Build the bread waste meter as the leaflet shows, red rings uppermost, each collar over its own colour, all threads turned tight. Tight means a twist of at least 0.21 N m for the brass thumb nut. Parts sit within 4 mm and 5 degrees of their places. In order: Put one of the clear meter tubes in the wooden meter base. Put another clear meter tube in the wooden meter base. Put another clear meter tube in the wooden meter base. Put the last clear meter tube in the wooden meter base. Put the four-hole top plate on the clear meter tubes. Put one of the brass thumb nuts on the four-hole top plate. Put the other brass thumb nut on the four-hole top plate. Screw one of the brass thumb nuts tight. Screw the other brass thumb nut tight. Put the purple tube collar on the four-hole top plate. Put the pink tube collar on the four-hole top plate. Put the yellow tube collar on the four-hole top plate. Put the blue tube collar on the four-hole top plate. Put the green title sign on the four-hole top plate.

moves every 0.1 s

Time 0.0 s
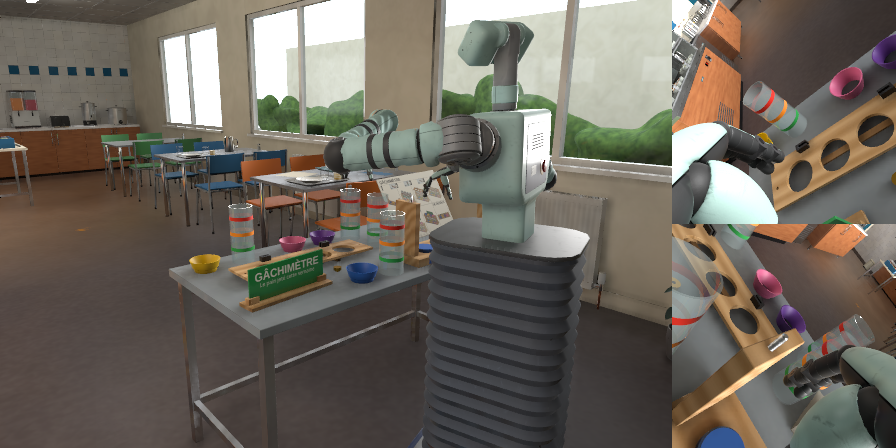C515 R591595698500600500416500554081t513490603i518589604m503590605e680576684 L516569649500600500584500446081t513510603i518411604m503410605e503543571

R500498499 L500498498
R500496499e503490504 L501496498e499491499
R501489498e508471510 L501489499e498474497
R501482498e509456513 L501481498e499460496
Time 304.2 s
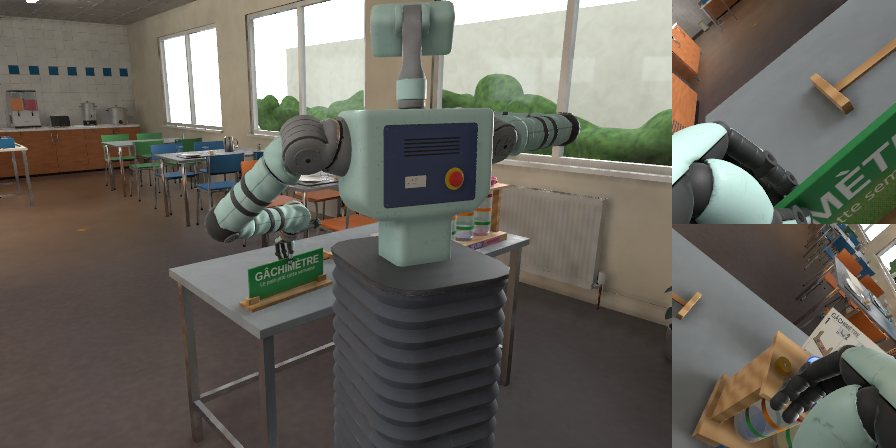C515 R582569658499600500461500592032t513518604i518561605m503562605e657529603 L460633624511599511570500428002t513469604i517456605m503455605e432579538

L500449499
L500445499e490482509
L500444499e490480512
L500444499e492480514
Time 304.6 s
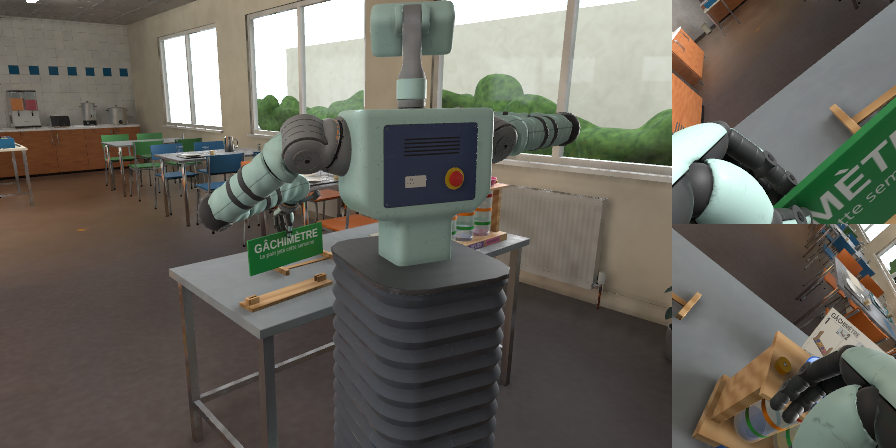C515 R582569658499600500461500592032t513518604i518561605m503562605e657529603 L460611624511599511570500428002t513469604i517455605m503455605e428572541

L500444499499500500500e493478515
L500443499e493475517
L500443499
L500444499
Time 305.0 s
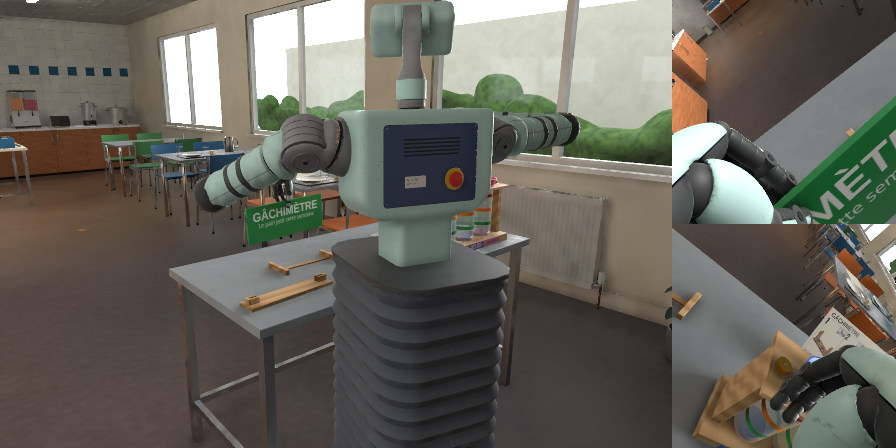C515 R582569658500600500461500592032t513518604i518561605m503562605e657529603 L460584624511599511570500428002t513469604i517455605m503455605e424562548

L500443499
L500445499
L499452498
L500462498
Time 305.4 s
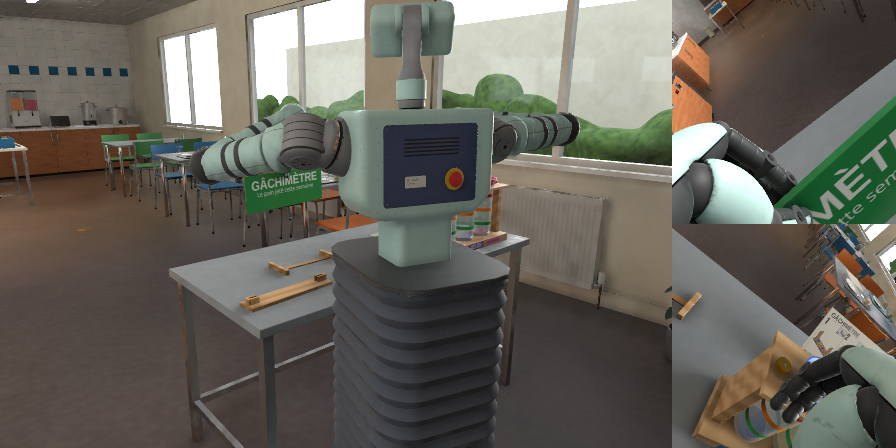C515 R582569658500600500461500592032t513518604i518561605m503562605e657529603 L460561624511599511570500428002t513469604i517455605m503455605e421545554

L500478498
hold
L499497499
hold
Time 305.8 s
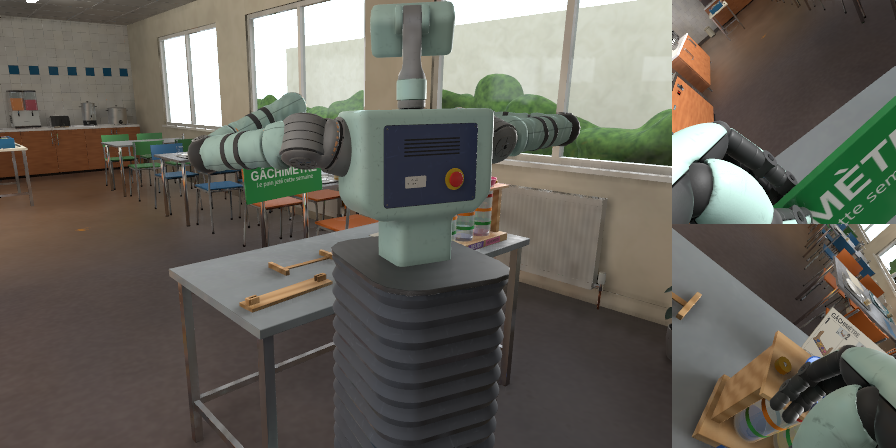C515 R582569658500600500461500592032t513518604i518561605m503562605e657529603 L459556624511599510570500429002t513469604i517455605m503455605e420540555

hold
B501497500
B502493500
Lt501488496m501505497 B503488500
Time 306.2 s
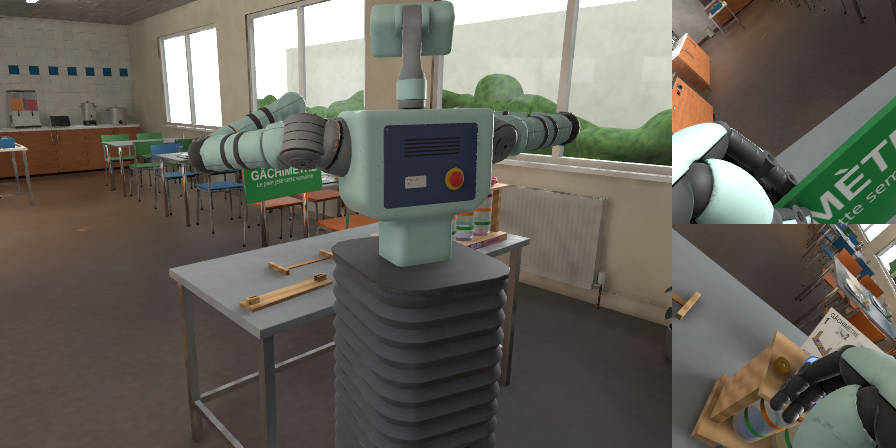C515 R582568658500600500461500592032t513518604i518561605m503562605e659529604 L460556625511599511570500428002t513469604i517455605m503455605e422540556

B504483500
B506478500
B507473500
B508468500
